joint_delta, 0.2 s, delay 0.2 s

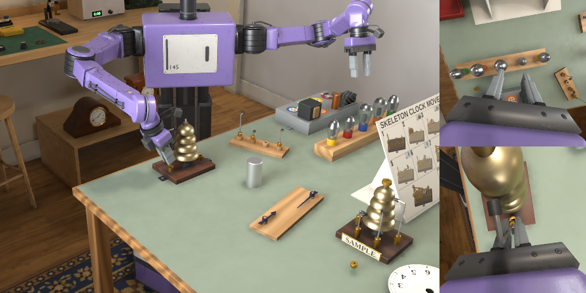R joints 95 32 77 73 93 94 -114, 557 -114 69, -22 34 -91, 85 53 0, 13. L joints 100 104 110 107 46 129 -32, 375 557 259, 29 6 -96, 20 -98 0, 38. Torso joints 734. Base. Camera 2053 -203 917, -87 15 -47, 15 99 3

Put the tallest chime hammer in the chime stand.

R493498501507500488512487
